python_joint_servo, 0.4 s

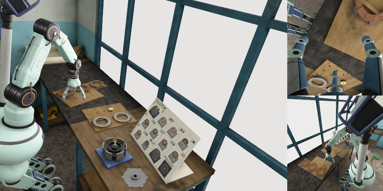R joints -29 14 123 -9 35 26, 326 189 81, 0 -1 -100, 98 18 0, 142, tips 0 -82 146, 71 41 147, -71 41 147. Torso joints 240. Base. Camera -160 -1184 922, 56 68 -48, 81 -57 15
arm.servo_j([-0.510, 0.251, 2.139, -0.151, 0.619, 0.451])
arm.gripper.move(0.142)
arm.move_thumb(0.000, -0.082, 0.146)
arm.move_index(0.071, 0.041, 0.147)
arm.move_middle(-0.071, 0.041, 0.147)
torso.move(0.240)
base.move(0.000, 0.000, 0.000)

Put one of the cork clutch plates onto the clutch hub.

arm.servo_j([-0.712, 0.384, 1.956, -0.172, 0.684, 0.634])
arm.move_middle(-0.070, 0.041, 0.147)
